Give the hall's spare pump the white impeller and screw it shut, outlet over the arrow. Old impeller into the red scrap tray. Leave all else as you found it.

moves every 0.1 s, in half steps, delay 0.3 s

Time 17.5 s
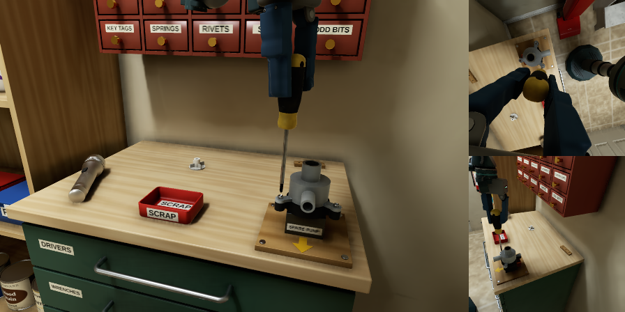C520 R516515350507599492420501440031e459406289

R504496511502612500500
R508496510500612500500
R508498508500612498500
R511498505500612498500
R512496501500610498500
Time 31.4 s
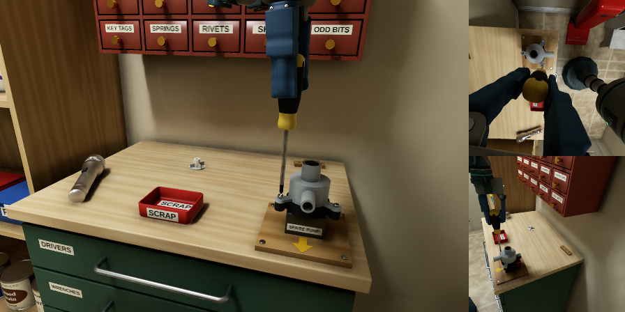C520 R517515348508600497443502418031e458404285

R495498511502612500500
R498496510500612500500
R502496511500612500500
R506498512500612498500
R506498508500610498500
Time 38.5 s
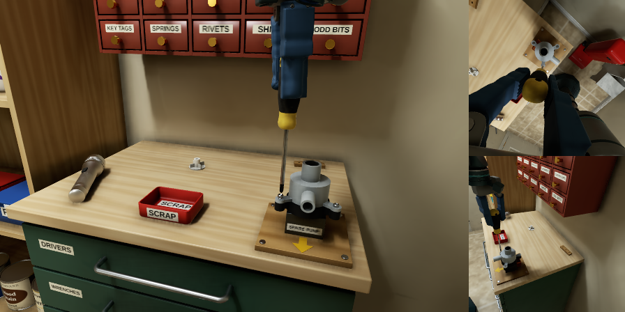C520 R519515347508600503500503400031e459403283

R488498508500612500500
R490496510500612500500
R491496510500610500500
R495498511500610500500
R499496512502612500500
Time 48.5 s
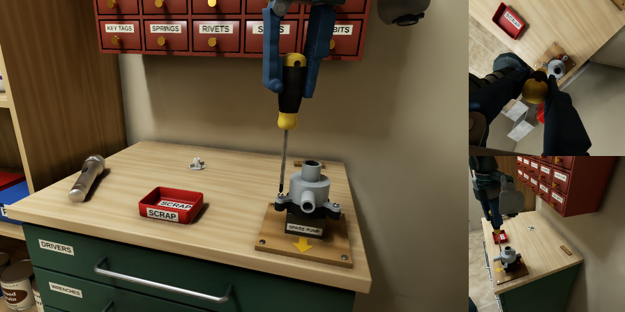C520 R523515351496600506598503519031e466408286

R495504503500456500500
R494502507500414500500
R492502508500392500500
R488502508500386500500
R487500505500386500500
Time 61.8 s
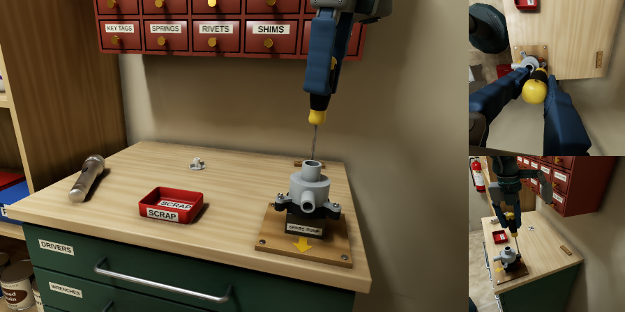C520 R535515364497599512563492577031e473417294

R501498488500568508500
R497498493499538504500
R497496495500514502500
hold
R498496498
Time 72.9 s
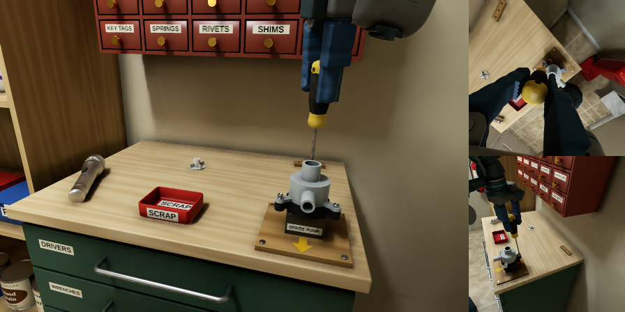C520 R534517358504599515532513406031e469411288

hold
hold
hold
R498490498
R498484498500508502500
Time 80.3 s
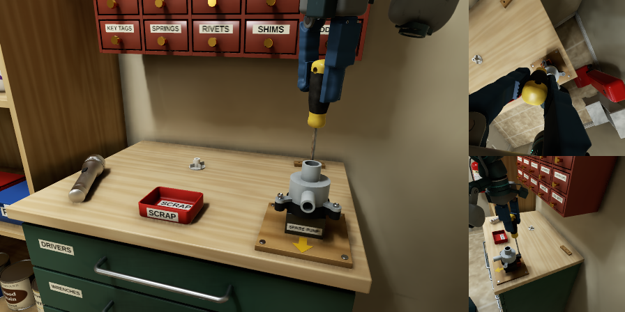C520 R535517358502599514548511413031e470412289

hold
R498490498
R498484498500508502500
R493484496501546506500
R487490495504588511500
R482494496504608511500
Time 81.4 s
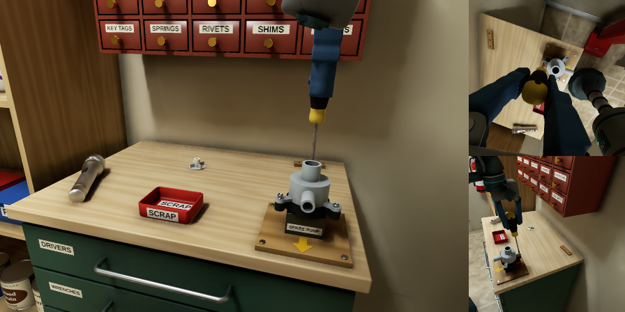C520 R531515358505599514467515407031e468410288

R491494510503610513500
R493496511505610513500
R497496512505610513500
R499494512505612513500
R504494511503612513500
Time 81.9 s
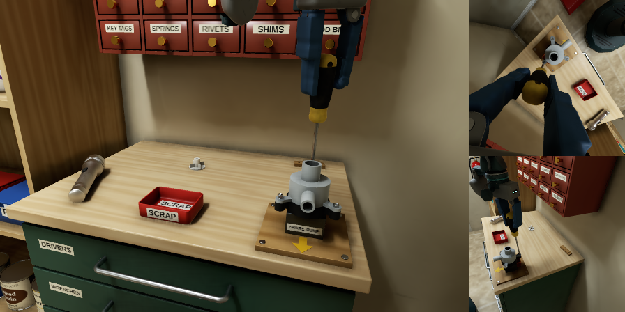C520 R529515361506599511402508480031e466410290

R506496510503610513500
R508496508506610512500
R511496505506612512500
R512494501505612513500
R513494499503610513500
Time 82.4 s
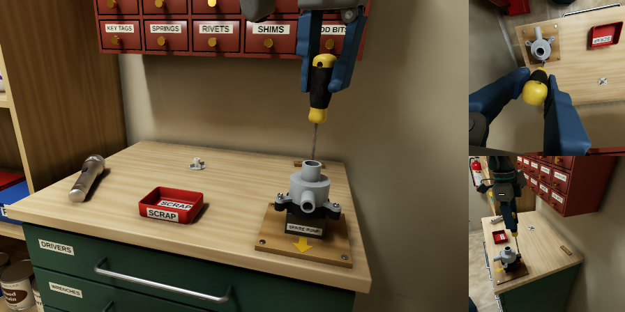C520 R530515364504600509431496573031e468413293

R511496496503610513500
R512498494504612511500
R510498490504612511500
R511496488503610513500
R507496487503610513500
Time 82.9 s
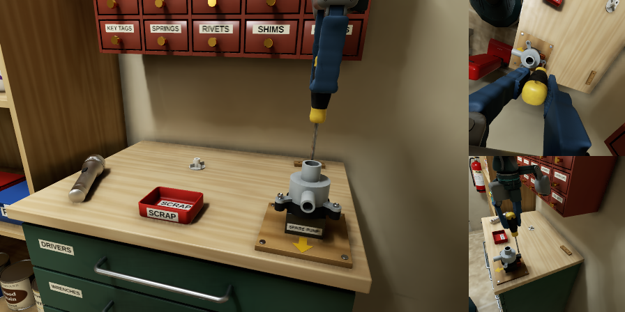C520 R534514365502600509527491596031e471415294

R506498485503608513500
R501498486502592511500
R501496488501568506500
R499496494501538504500
hold
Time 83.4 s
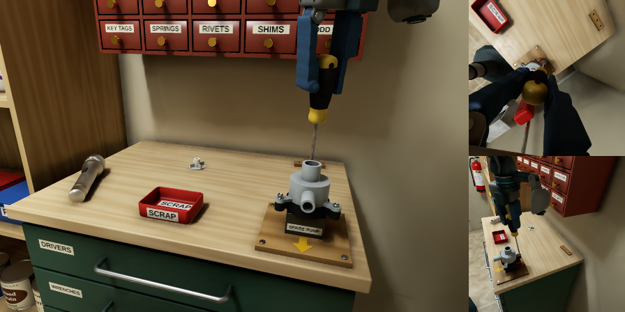C520 R537515362500599512597497522031e473415292

hold
hold
R497496497500500500500
hold
hold
hold
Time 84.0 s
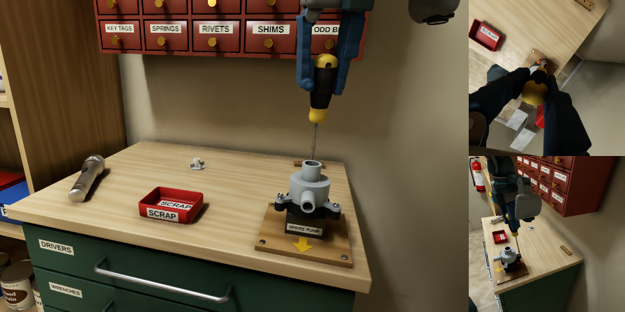C520 R537515362500599512600499505031e473415292

R499500496
R499504496
R499508496500502498500
R498508498500494498500
R495502505499454494500
R495500511498414489500
R493500513497392487500
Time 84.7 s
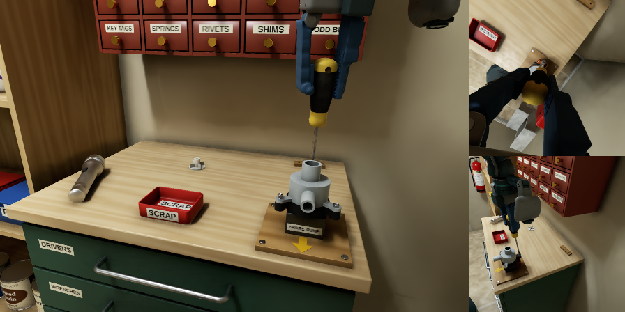C520 R537516361501599512600499507031e473415292

R489500512497388487500
R486498507497388487500
R483498504499388487500
R481500502499388487500
R482500500497390487500
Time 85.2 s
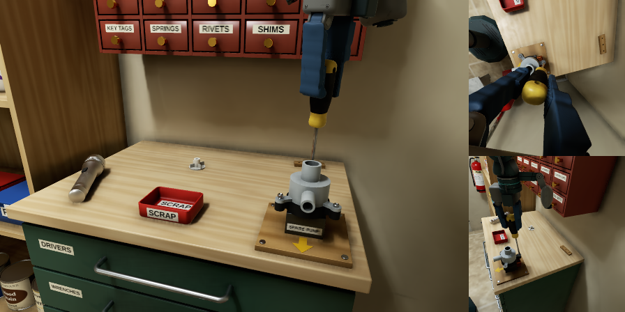C520 R536516364501600510564492577031e473417294

R482500496496390489500
R483500494496388489500
R484502490496388489500
R485502486494390488500
R487502485494390488500
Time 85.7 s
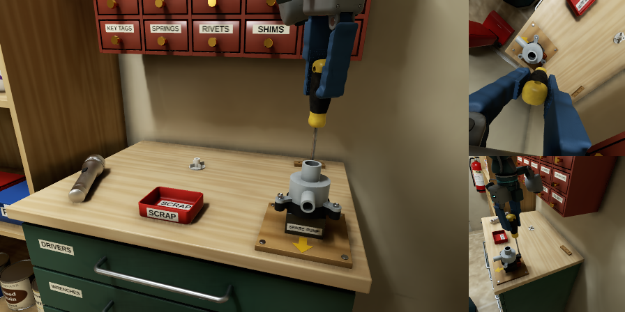C520 R532516365504599510467492594031e470415294

R492502482494388488500
R494502480494388488500
R496502481495390487500
R500502482493390486500
R504502482493390486500
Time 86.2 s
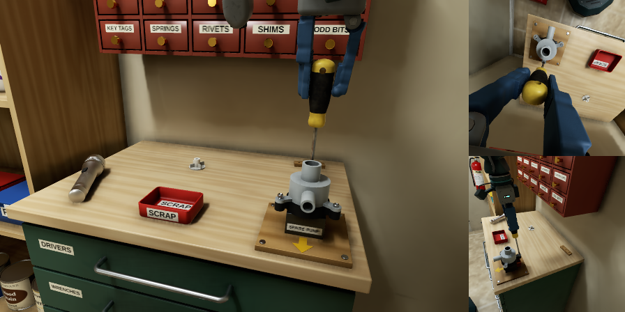C520 R529517362506599512402503521031e467411292

R508502483493390486500
R509500486495390485500
R511500488495390485500
R512500491495390485500
R513500495495388485500
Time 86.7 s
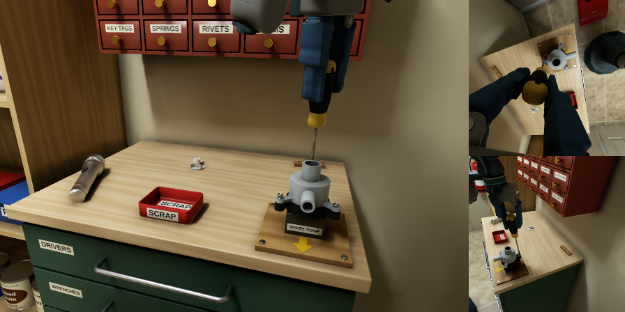C520 R530517359505599514432513428031e467410289

R513500497495392485500
R510498500497410487500
R506500501498432489500
R502500500499462494500
hold
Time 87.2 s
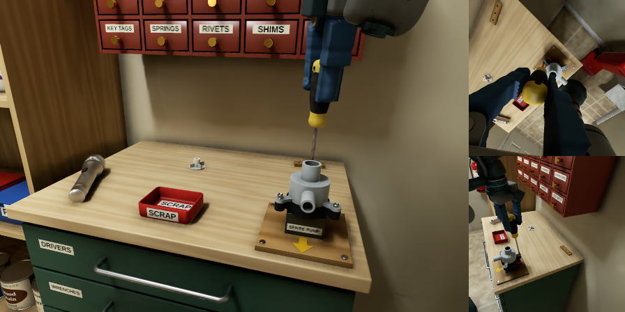C520 R534517357502599514525513404031e470411289

R498500498500500498500
hold
hold
R498492498
R497484497500508502500
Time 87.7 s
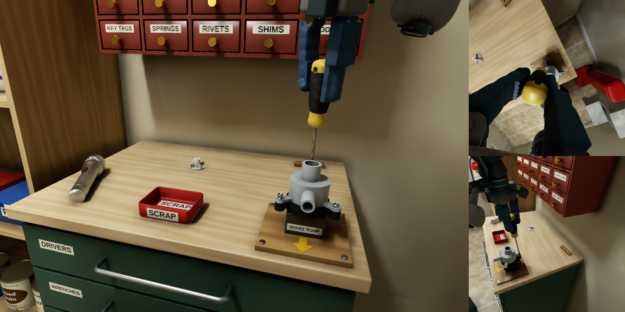C520 R535517358502599514548512413031e471412289

R493484496501546506500
R487490495502586511500
R482494496503608513500
R482496498503610513500
R485496503503610513500
R487496505503610513500
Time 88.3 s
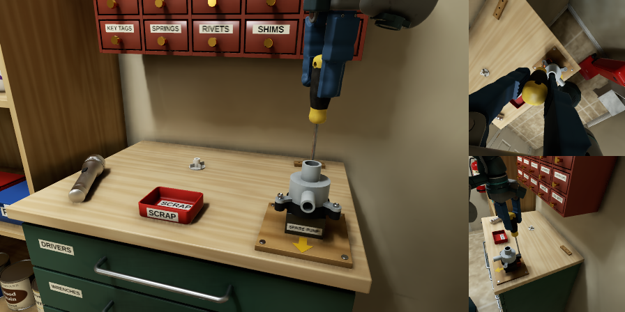C520 R534515358502599514517513402031e469411288

R488496508503610513500
R488496509505610513500
R491494510505612513500
R495494511505612513500
R497496512505610513500
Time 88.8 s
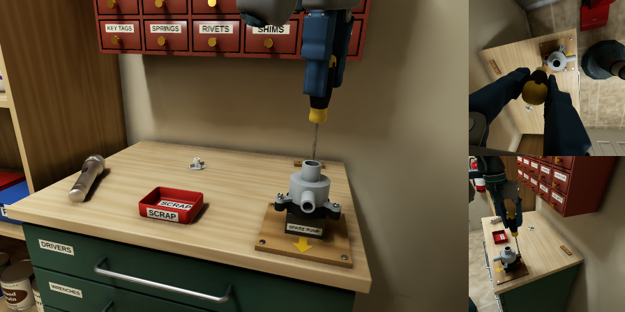C520 R530515359505599513425512435031e467410289

R499496512503610513500
R504494511503610513500
R506494510505612513500
R509494506506612512500
R511496505504612511500
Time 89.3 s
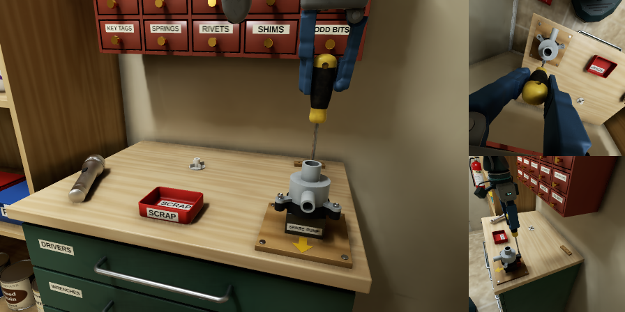C520 R529515363505599511405502530031e467411291

R512496503503610513500
R512496501503610513500
R512496494504610511500
R512496492504612511500
R510496490506612512500
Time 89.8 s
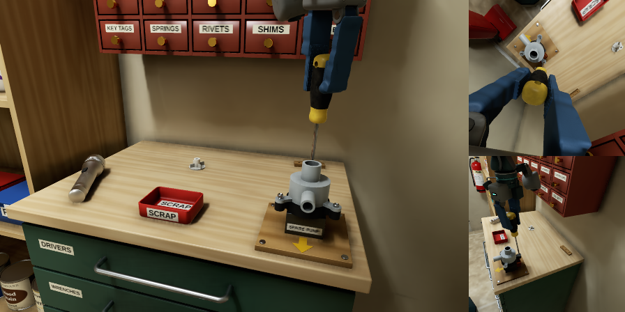C520 R532514365504600509476492597031e469414294

R510496490503612513500
R507498487503610513500
R506498485503606513500
R501496486502590509500
R499496487501568506500
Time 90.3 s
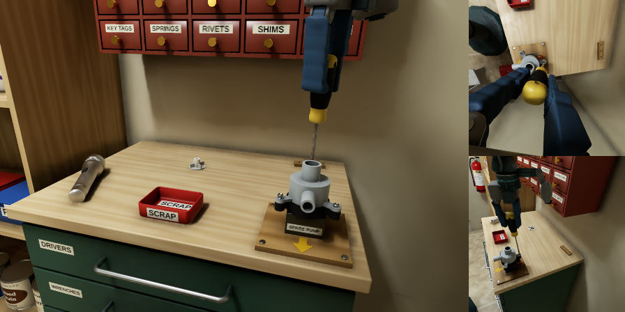C520 R536514364501599510578493562031e472416293

R497498493501538504500
R499498496
R499496496500502502500
hold
hold
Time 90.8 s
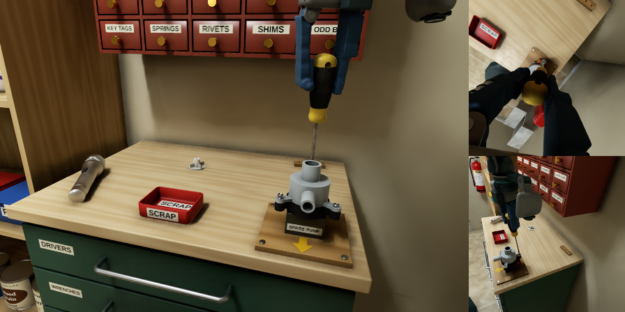C520 R537515361501599511600498506031e472415292

hold
R498500500500502498500
R498504500
R498508498
R498508498500492500500
R497502503499454496500
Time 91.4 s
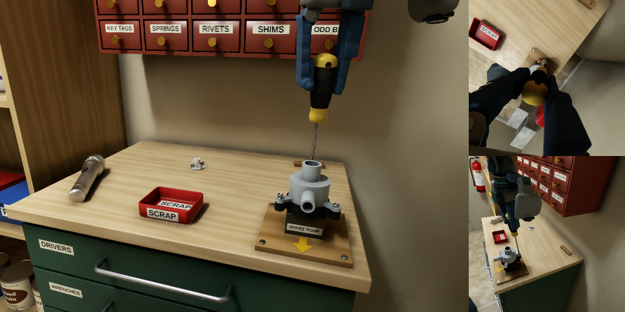C520 R537515361501599511600498505031e472415292

R493500511498414489500
R491500512497392487500
R487500511497388487500
R486500507499388487500
R483500504499388487500
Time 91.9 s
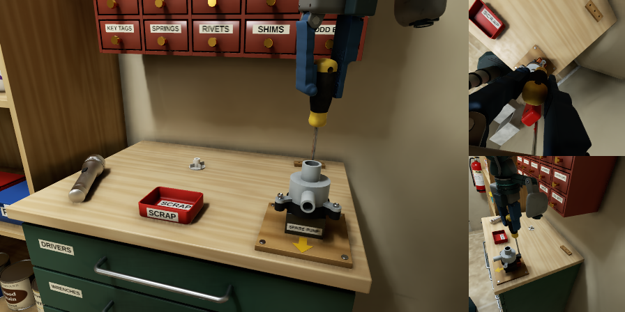C520 R537516363501599510593495535031e473416293

R482500500498388489500
R482500498496388489500
R482502496496388489500
R481502492495388487500
R482502488495388487500
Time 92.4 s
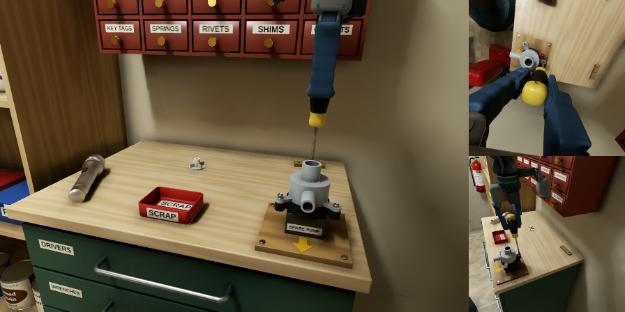C520 R534516365504599510518490598031e471415294

R485502486494388488500
R489502483494388488500
R492502482494388488500
R494502480495390487500
R496502481495390487500
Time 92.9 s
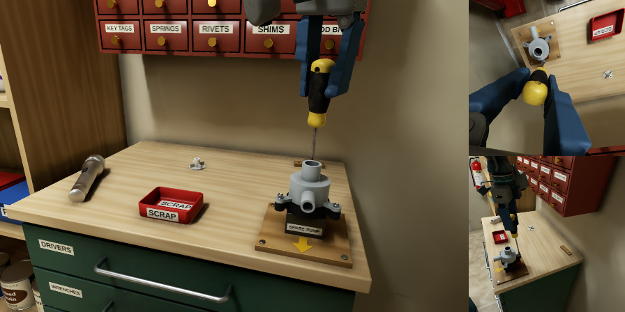C520 R530516364506599511425497566031e467412292

R500502482493390486500
R504502482493388486500
R508502483495388487500
R510502484495390487500
R511500488495390485500
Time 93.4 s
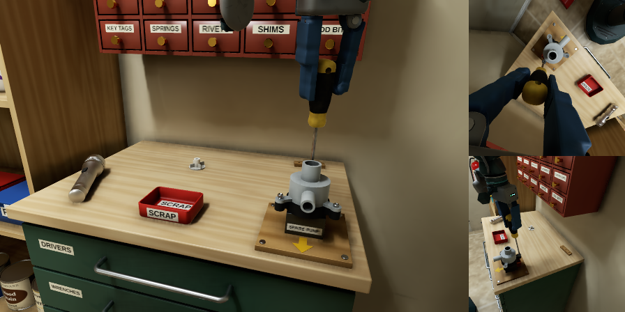C520 R529517360505599514405509471031e467410289

R512500491495390485500
R513500495495390485500
R513500497495392485500
R510498500497410487500
R506498499498432489500
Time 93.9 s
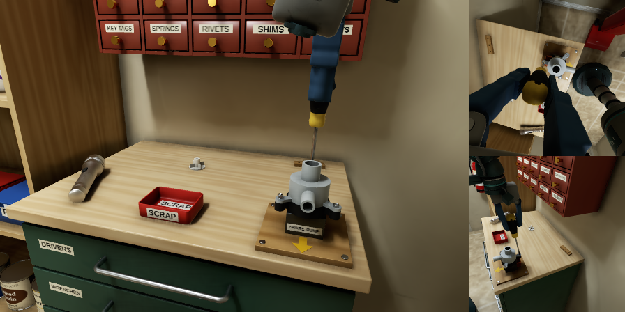C520 R532517357502599515487515402031e469411288

R500500500497462493500
R498500498
hold
hold
hold
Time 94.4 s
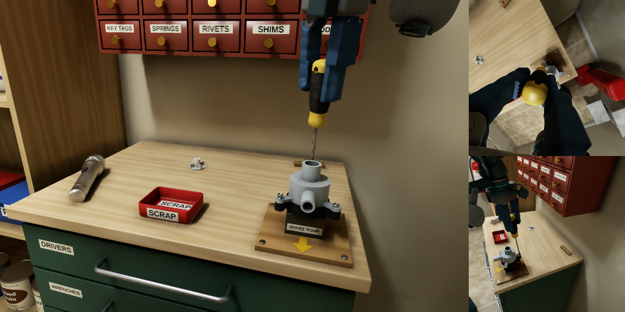C520 R535517358502599514547512412031e471412289

R498490498
R498484498500508502500
R499484496501548506500
R500492492504592511500
R500496490503614513500
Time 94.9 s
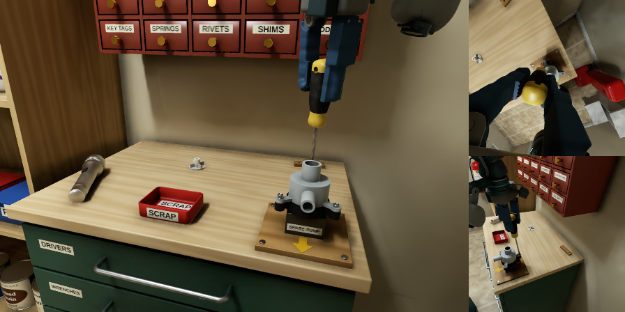C520 R535517358502599514547511413031e471412289

R500496492503616515500
R501498494503616515500
R501498496505616513500
R502496498505618513500
R502494498503618515500
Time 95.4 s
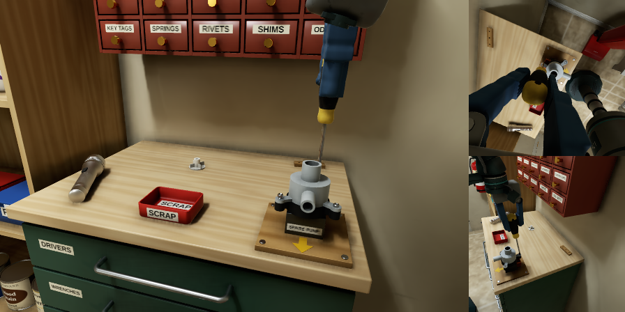C520 R535515357503599514472514405031e470411288

R506496499503616515500
R508496500501616513500
R510494500501618513500
R510494500501618513500
R515496497502618511500
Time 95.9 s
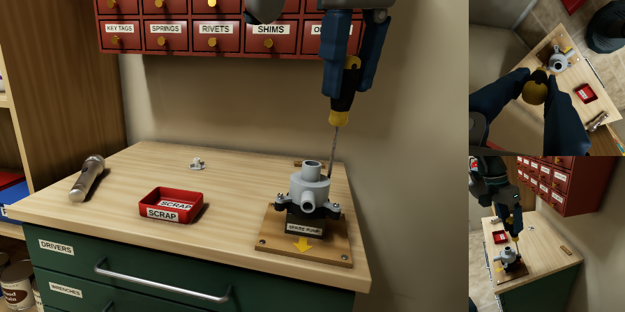C520 R537515357505599512402507480031e470412289

R516496493500618510500
R516496491500618510500
R514496491500618510500
R515496487498618508500
R514496485499618506500
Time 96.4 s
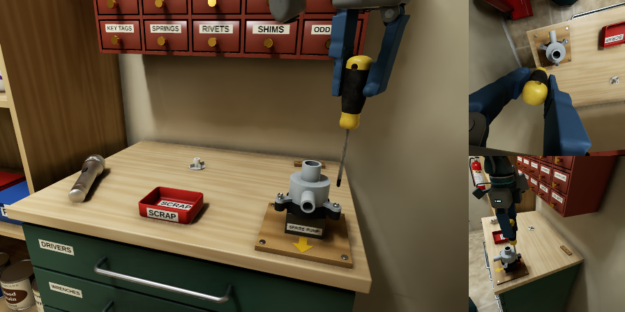C520 R541515357504600507436497577031e473415291

R511498480499618506500
R509498477499618506500
R506498475497618505500
R502498474497618505500
R496496472497618503500
